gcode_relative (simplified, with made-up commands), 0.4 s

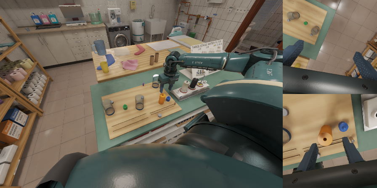R 383 -433 135, 0 -1 -100, -25 -97 1, 54. L 416 29 569, 0 0 -100, 0 100 0, 110. Base. Head -34 46. Camera 96 -45 563, 57 -39 -72, -57 -82 0

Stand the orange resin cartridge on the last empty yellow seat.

T1 G91 G1 X2.4 Y7.3 Z-18.0 A0.2 B0.1 C1.1 S53.8
